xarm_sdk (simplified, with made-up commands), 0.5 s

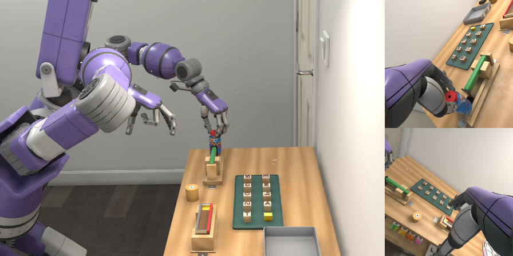R 355 -16 255, 0 0 -100, 100 0 0, 96, tips 15 -12 123, 24 105 124, 6 106 125, -10 40 66. L 505 290 111, 0 0 -100, -83 56 0, 19, tips 14 -29 124, 24 -62 125, 6 -63 125, -10 -43 56. Base. Camera 614 -1277 796, -11 91 -39, 99 8 -8
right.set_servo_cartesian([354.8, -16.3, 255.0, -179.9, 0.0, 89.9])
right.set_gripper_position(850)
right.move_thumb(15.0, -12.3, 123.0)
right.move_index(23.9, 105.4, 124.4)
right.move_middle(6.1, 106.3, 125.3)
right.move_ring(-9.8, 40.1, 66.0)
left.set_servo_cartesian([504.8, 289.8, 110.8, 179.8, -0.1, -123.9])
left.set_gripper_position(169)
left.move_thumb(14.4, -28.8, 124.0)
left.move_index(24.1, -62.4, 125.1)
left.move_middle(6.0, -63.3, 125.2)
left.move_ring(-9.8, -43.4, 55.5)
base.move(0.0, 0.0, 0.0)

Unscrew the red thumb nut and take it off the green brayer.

right.set_servo_cartesian([354.9, -16.2, 255.0, -180.0, 0.0, 90.0])
right.move_thumb(14.9, -12.0, 123.1)
right.move_index(23.6, 105.5, 124.3)
right.move_middle(5.4, 106.3, 125.3)
right.move_ring(-9.8, 40.1, 65.9)
left.set_servo_cartesian([505.0, 289.6, 111.2, 179.7, 0.1, -73.5])
left.set_gripper_position(36)
left.move_thumb(16.8, -44.6, 119.6)
left.move_index(22.5, -54.5, 122.5)
left.move_middle(5.8, -55.2, 122.1)
left.move_ring(-9.8, -43.5, 55.6)
base.move(-0.2, -0.1, 0.0)
